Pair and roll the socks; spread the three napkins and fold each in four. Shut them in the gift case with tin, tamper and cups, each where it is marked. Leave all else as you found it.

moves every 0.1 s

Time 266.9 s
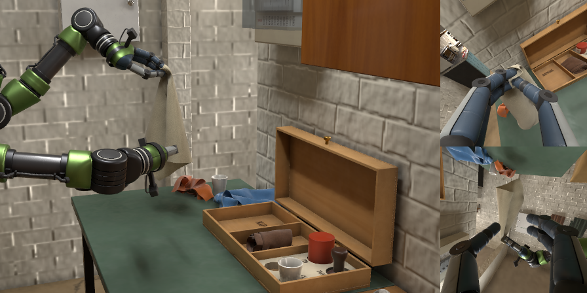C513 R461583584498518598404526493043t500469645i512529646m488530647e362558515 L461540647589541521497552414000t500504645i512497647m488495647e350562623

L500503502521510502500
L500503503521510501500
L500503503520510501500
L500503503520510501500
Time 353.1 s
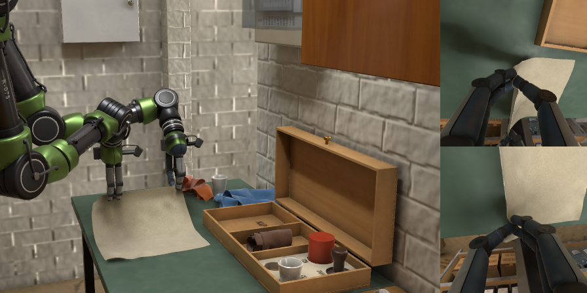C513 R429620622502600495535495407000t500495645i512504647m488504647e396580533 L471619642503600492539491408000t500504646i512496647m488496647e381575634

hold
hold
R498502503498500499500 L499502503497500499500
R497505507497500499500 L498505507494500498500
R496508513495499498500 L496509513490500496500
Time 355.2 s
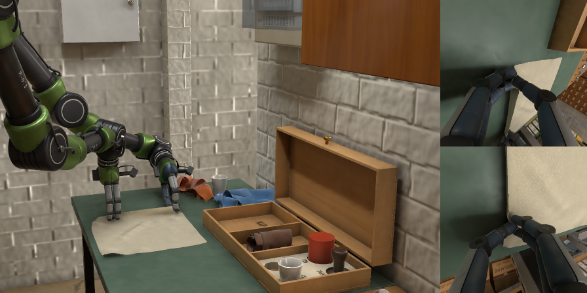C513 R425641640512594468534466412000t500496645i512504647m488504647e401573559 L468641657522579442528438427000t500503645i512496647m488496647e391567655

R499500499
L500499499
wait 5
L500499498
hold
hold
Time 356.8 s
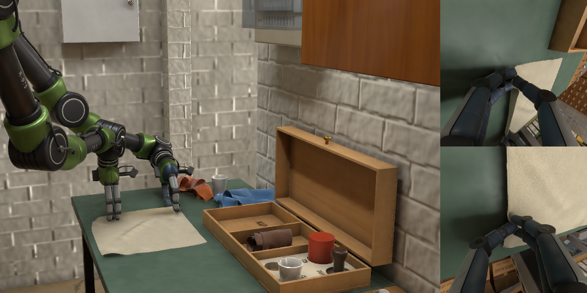C513 R425641640512594468534466412000t500495645i512504647m488504647e401573559 L468641657521579443528439426000t500503645i512496648m488496647e391566655

R497502503505500502500t500490499i500511499m500511499 L497502501509500503500t500511499i500489499m500489499
R497501503508500503500t500484501i500516500m500512499 L497501502513500505500t500518500i500488499m500488499
R498499504511500504500t500482501i500517500m500517500 L497500503516500506500t500519502i500484500m500483501
R498498505513500505500t500489502i500510501m500511501 L496500505518500507500t500512501i500484501m500485501
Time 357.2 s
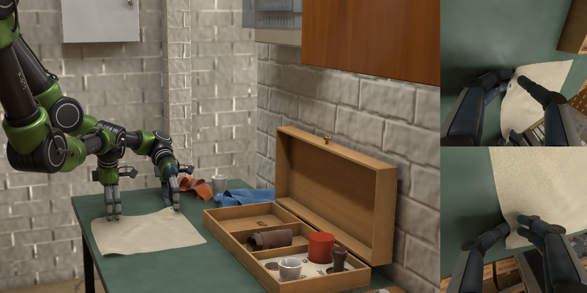C513 R424642641509597475535474410014t500484644i512516646m488515646e400574557 L467642658518587453530450419012t500518645i512489645m488488645e388570651

R497500507514500505500t500492501m500506501 L495502507519499508500t500504500i500485501m500486502
R497501507514500505500t500495501m500501500 L495503508520499508500i500486502m500488502
R497501508514500505500 L495503507520500508500t500499500m500489503
R498501507514500505500i500499500 L496503507519500508500i500489503m500489503
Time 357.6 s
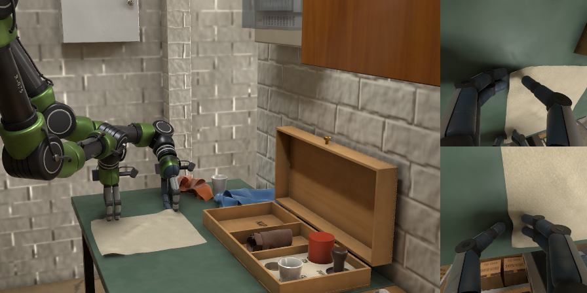C513 R423642644503600491536491407026t500477645i512521647m488520646e400576551 L466642661510596474534472410024t500522645i512480644m488482644e385573645

R498500505513500505500 L496503505518500507500
R498500503512500505500t500501500 L497502503517500507500i500492503m500490503
R499500502510500504500t500503500 L497502501515500505500i500494503m500491503
R499500501508500503500 L498502500511500504500i500495503m500493503
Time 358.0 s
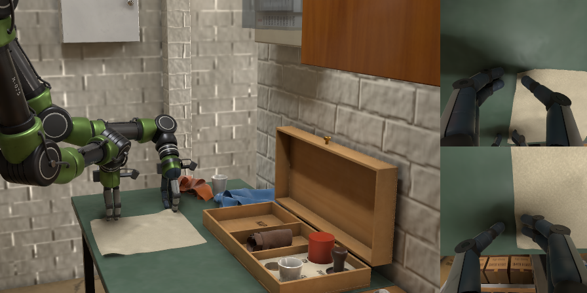C513 R422642646498600505536506407026t500477646i512520647m488520646e400578546 L465642663502600494536493407029t500521645i512475646m488476646e383574641

L498503500507500503500i500497502
R499500500 L498501500i500498502m500497502
R499495500 L498496500i500499501m500498501
R499487499 L498488500i500500501m500500501
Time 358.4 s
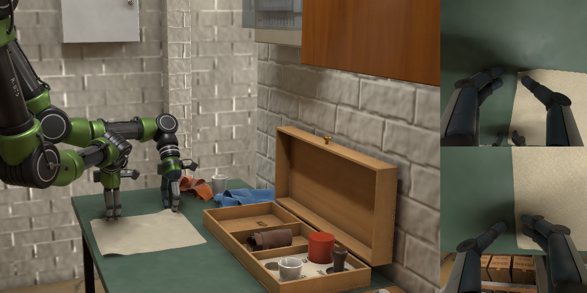C513 R422642647496599509536510407024t500479646i512520647m488520646e399578545 L465642664500600500536500407030t500521645i512474648m488474648e383575640

R500476497499500499500 L499477498i500503500m500503500
R500469493498499499500 L500469495500499500500i500505498m500506498
R500470483498499499500 L502469489i500505498
R502475474498499499500 L503473483500499500500
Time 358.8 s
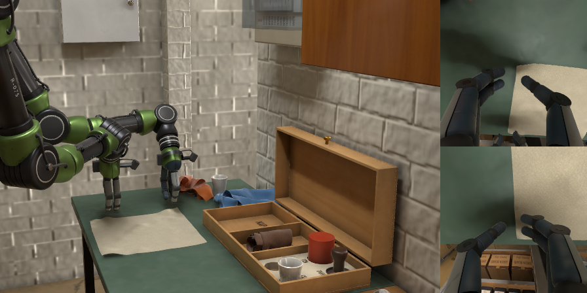C513 R422633645497600508536508407024t500479646i512520647m488520646e399579543 L465634663500600500536500407026t500521645i512478647m488478647e382575639

R503481466498499499500 L505479478500499500500
R504485463498498499500 L506483476500498500500m500501500
R503488461 L507487475
R502489461498498500500 L507488474
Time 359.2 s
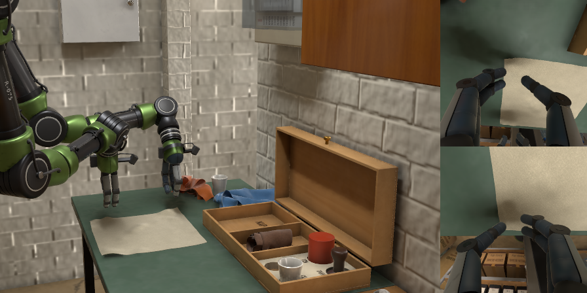C513 R423627633498600506538507408024t500479646i512520647m488520646e396581535 L467628655500600500538500408025t500521645i512479647m488479647e382576636

R502490460 L507489472500498500500
R501490460498498499500 L508489470
R500491460497498499500 L509490469500498500500
R498491461497497499500 L509490467499497500500
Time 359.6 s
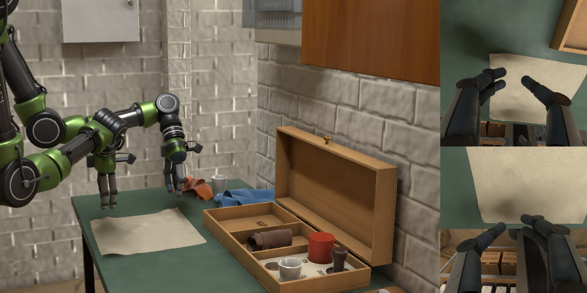C513 R424624620499600504540505408024t500479646i512520647m488520646e393582525 L470624646500600500540501408025t500521645i512479647m488480647e382576633

R497492461497497499500 L510491465499497500500
R497493461497497499500 L510492465500497500500
R497494466497498499500 L509495469500498500500
R497496474498498499500 L507496476500498499500
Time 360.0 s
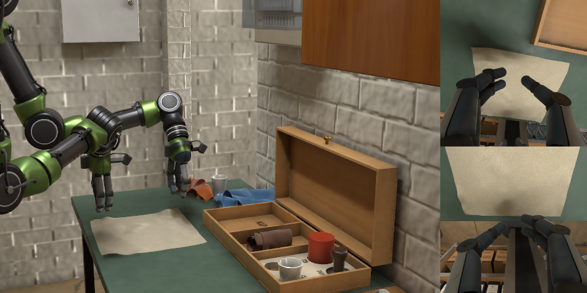C513 R423622607500600501543501410024t500479646i512520647m488520646e388582517 L474622634499600500543500410025t500521645i512479647m488480647e383576630

R497498484 L504498485
hold
hold
hold
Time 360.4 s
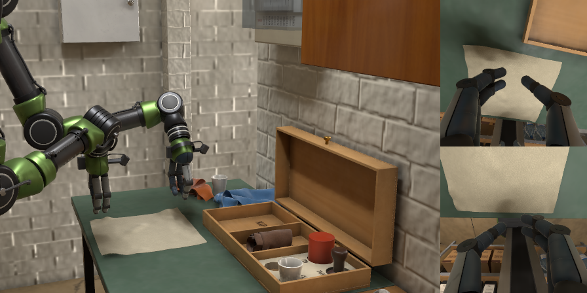C513 R423621603500600500544500410024t500479646i512520647m488520646e387582514 L475621631500600500544500410025t500521645i512480647m488480647e383576629

hold
hold
L498499500
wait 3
R499503502499501500500t500496500i500504500m500504501 L500503500t500505500i500496500m500495500
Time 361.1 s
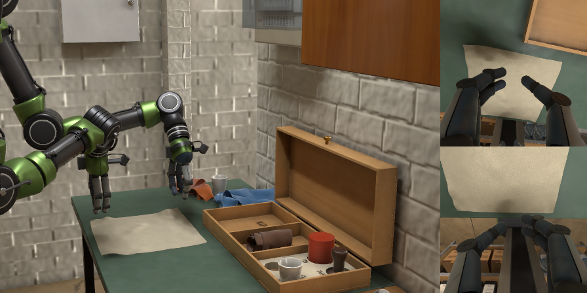C513 R423621603500600500544500410024t500479646i512520647m488520646e387582514 L475621631500600500544500410025t500521645i512480647m488480647e383576629

R499508505t500494500i500506500m500506501 L501508500500501501500t500506500i500494500m500494500
R499514508499502499500 L502514499501502501500i500495500
R499519510499503499500m500503500 L503519499501503501500
R499522510499504499500 L504522499501504500500
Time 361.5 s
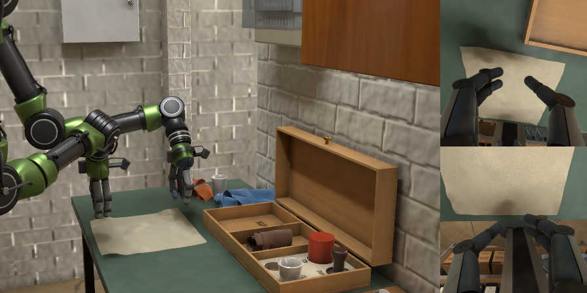C513 R423625605500600499542499409035t500473646i512525647m488525647e387582516 L475625631499600501542501409036t500527645i512474647m488474647e384576629

R499524509 L504523499501504500500
R499525508500503500500 L503524499501504500500
R499525506500503500500 L502525499
R499525504 L501526499500502500500
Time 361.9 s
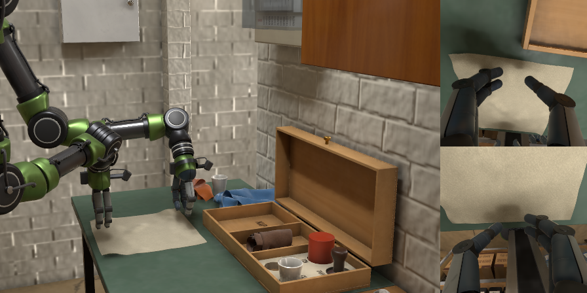C513 R423634608500600498539498408036t500473646i512526647m488526647e388582517 L477634631499600502538502408036t500527645i512474647m488474647e386575629

R499525502500502499500 L500525500500502500500
R499522501 L499521500
R499517500 L499516500
L499510499
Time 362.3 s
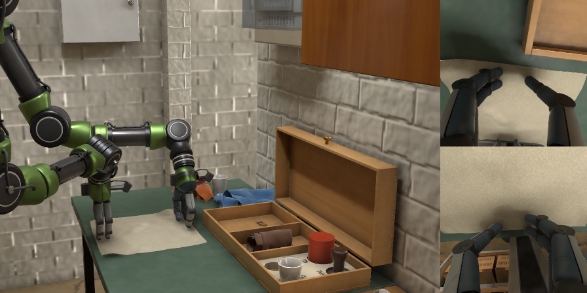C513 R423642609501600497537497407036t500473646i512526647m488526647e389582517 L477641631498600501537502407036t500527645i512474647m488474647e387574630

R499504499500500500500
hold
hold
R500503499 L499502500
R500504498 L499503500t500501501
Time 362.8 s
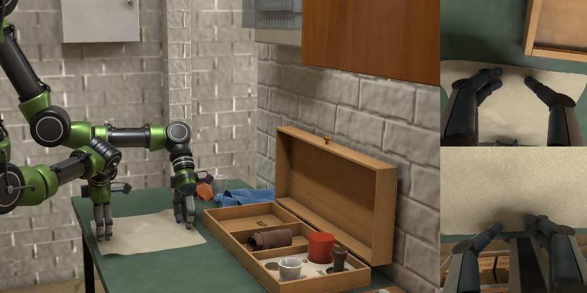C513 R423642609501600498537498407035t500473645i512526647m488526647e389582517 L477642631499600501536502407035t500527645i512474647m488474647e387574630

hold
hold
Rt500503501i500495500m500495500 Lt500497501i500504500m500504500
Rt500504501 Lt500496501i500505500m500505500
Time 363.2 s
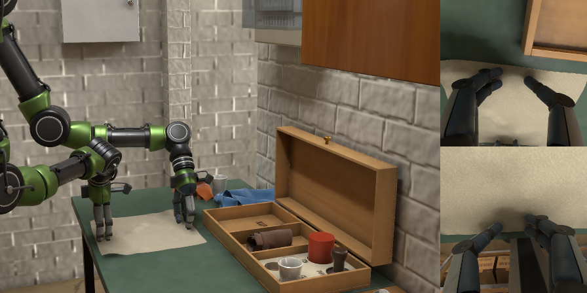C513 R423642609501600499537498407035t500473645i512525647m488525647e388582517 L477642630499600501536501407034t500526645i512474647m488474647e388574630

Rt500504500i500495500m500495500 Lt500496500m500505500
Rt500505500i500495500m500494500 Lt500495500i500505500m500505500
R499504498t500505500i500495500m500495500 Lt500495500i500505500m500505500
Ri500495500m500494500 Li500505500m500505500
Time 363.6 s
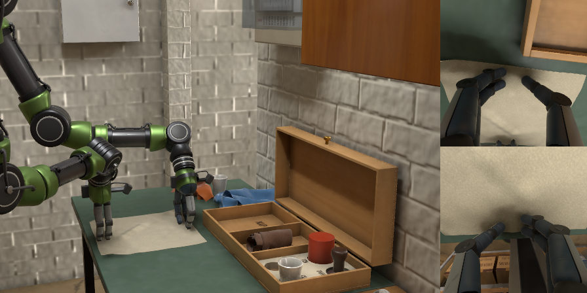C513 R423642609501600499537498407023t500478645i512519647m488518647e389582517 L478642630499600501536501407023t500521645i512480647m488480647e388574630

Rt500504500i500495500m500494500 Lt500496500i500505500m500505500
Rt500504501i500495500m500495500 Lt500496500i500505500m500505500
Ri500495500m500495500 Lt500496500i500505500m500505500
Rt500504501i500495500m500495500 Lt500496501i500505500m500505500
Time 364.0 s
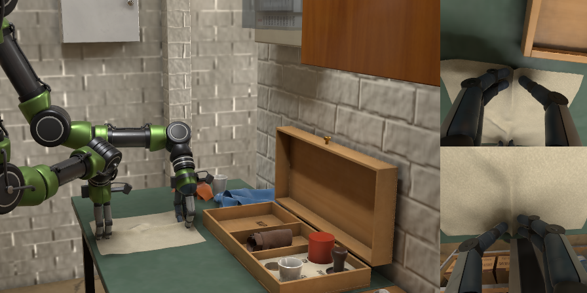C513 R423642609501600498537498407013t500483645i512513647m488513647e389582517 L477642631499600501536501407013t500516645i512486647m488486647e388574630

Rt500505500i500494500m500494500 Lt500497501i500505500m500505500
Rt500505500i500494500m500494500 Lt500496501i500505500m500505500
Rt500505500i500494500m500494500 Lt500496500i500505500m500505500
Rt500504501i500494500m500495500 Lt500495500i500505500m500505500
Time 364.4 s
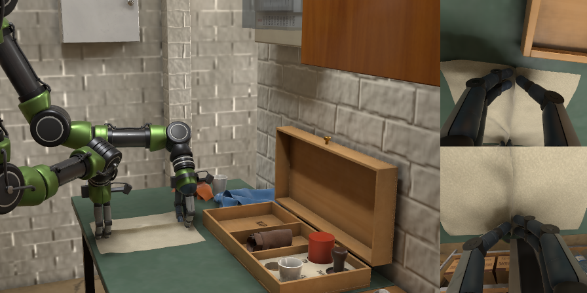C513 R423642609501600498537498407001t500488645i512507647m488506647e389582517 L478642630499600501536501407003t500511645i512491647m488492647e388574630

Rt500504501i500495500m500495500 Lt500496500i500505500m500505500
Rt500501500i500499500m500499500 Lt500501500i500505500m500506500
Rt500510496i500491496m500491496 Lt500501500i500506500m500506500
Rt500518490i500484492m500484492 Lt500499500i500504499m500504499
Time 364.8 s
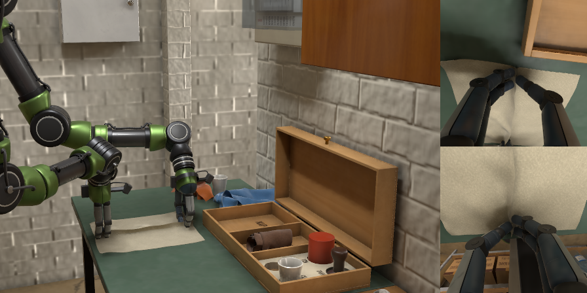C513 R423642609501600498537498407000t500490645i512504647m488504647e389582518 L477642631499600501536502407000t500512646i512494647m488496647e388574630

Rt500524486i500480489m500479489 Lt500489496i500507496m500507496
Rt500523487m500481490 Lt500480490i500514492m500514492
Lt500475486i500518490m500518489
Lm500518490
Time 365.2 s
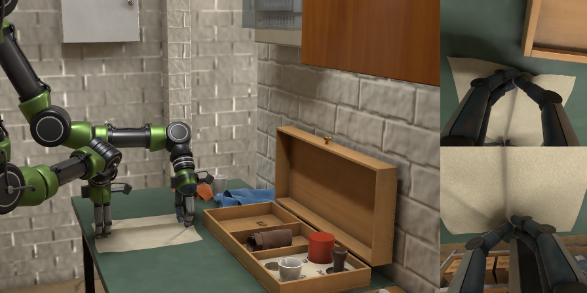C513 R423643609501600498537498407000t500492644i512503646m488502646e389582518 L477643631499600501536502407000t500508644i512497646m488498646e388574630

hold
Lt500478488
hold
hold
hold
hold
hold
L498501500
R499502498
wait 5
R499497499 L498496500
R499491499 L498491501500500500500
R499483500501500500500 L498482501
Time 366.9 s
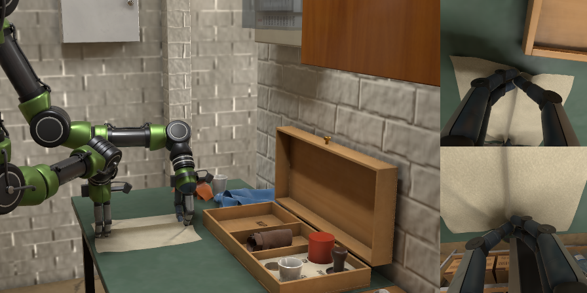C513 R423641609501600498537497407000t500492644i512503646m488502646e388582517 L477641631499600501536502407000t500508644i512497646m488498646e387574630

R498476501 L498475501499500499500
R498473502502500501500 L498472502
R498471503 L498471503499500499500
R498471504 L498471504
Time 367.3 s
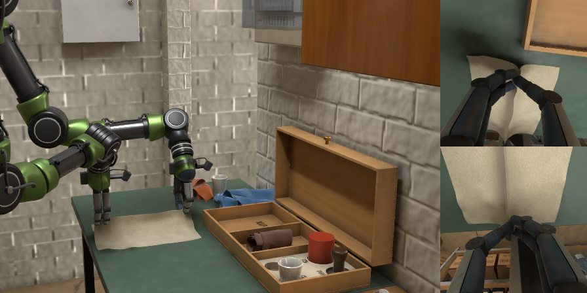C513 R422632610500600500537500407000t500492644i512503646m488502646e388582517 L477632632500600500536500407000t500508644i512497646m488498646e386575630

R497471505 L497471504
R497472506 L497471505
R497472507 L497472506
R496472508 L496472507
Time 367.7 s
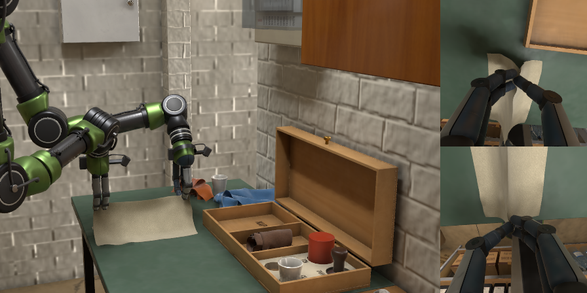C513 R422623612500600500537500407000t500492644i512503646m488502646e390582519 L476622634500600500536500407000t500508644i512497646m488498646e385575630

R495472509 L496473508
R495473510 L496473509
R495474511 L496474510
R495478509 L496477508
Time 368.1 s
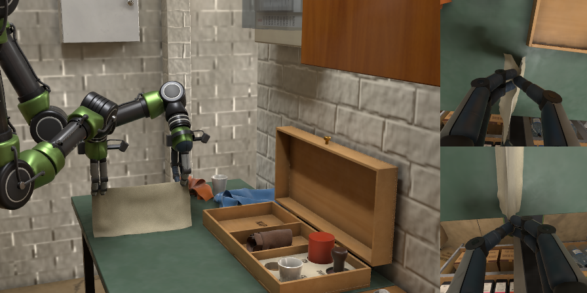C513 R420614615500600500537500407000t500492644i512503646m488502646e391582523 L475613637500600500536500407000t500508644i512497646m488498646e386575632

R496483508 L496482506
R497489504 L497489504
hold
R499498500
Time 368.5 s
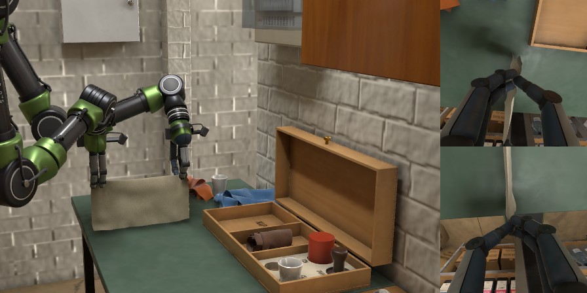C513 R419610617500600500537500407000t500492644i512503646m488502646e393582526 L474610638500600500536500407000t500508644i512497646m488498646e387574632

hold
hold
hold
hold
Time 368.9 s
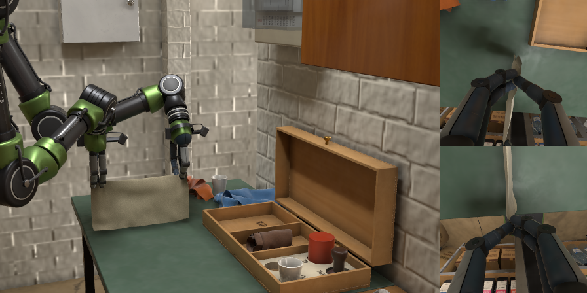C513 R419610617500600500537500407000t500492644i512503646m488502646e393582526 L474610638500600500536500407000t500508644i512497646m488498646e387574632

hold
hold
hold
hold
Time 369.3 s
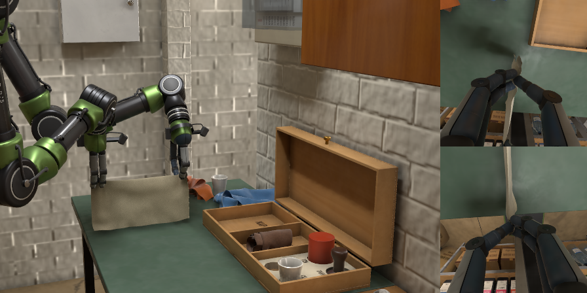C513 R419610617500600500537500407000t500492644i512503646m488502646e393582526 L474610638500600500536500407000t500508644i512498646m488498646e387574632

hold
hold
hold
hold
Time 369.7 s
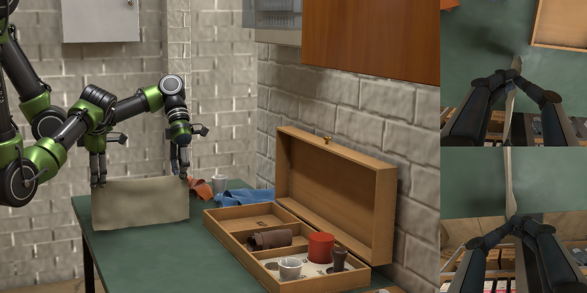C513 R419610617500600500537500407000t500492644i512503646m488502646e393582526 L474610638500600500536500407000t500508644i512498646m488498646e387574632

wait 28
R501501495502500500500 L501500495501500501500
R502502491504501501500 L503502491503500501500
R505506485506501502500 L505505485505500502500
R507508480508501503500 L507508480507501503500
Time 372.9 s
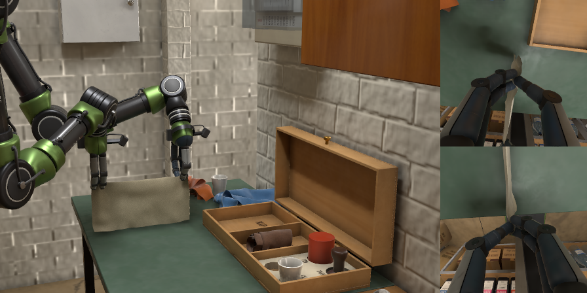C513 R420611615499600503536503407000t500492644i512503646m488502646e391582523 L475611636499600503536503407000t500508644i512498646m488498646e387574631

R508511478509501504500 L507511478508501503500
R507513478509500504500 L507513477509501503500
R507515479509500503500 L507515478509500503500
R507517480509500503500 L507516480509500503500
